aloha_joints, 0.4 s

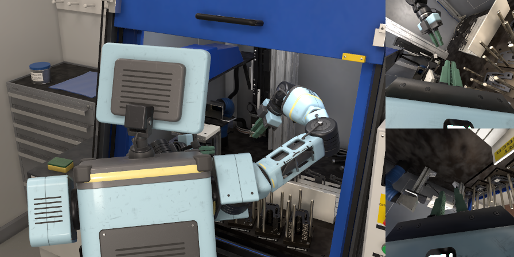R joints -27 114 52 79 -49 71 -87, 555 -438 232, 33 47 -82, -94 7 -34, 22. L joints 78 -9 -61 112 20 -68 -34, 405 -243 248, 48 -84 -26, -45 2 -89, 2. Torso joints 447. Base. Camera -1259 38 1083, 91 -12 -41, -14 -99 -2
[1.357, -0.157, -1.065, 1.950, 0.344, -1.183, -0.598, 0.02, -0.467, 1.983, 0.915, 1.373, -0.850, 1.236, -1.523, 0.20, 0.447, 0.000, 0.000, 0.000]

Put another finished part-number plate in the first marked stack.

[1.545, -0.228, -1.163, 1.908, 0.506, -1.382, -0.782, 0.00, -0.464, 2.008, 0.768, 1.152, -0.912, 1.323, -1.250, 0.20, 0.445, 0.000, 0.000, 0.000]
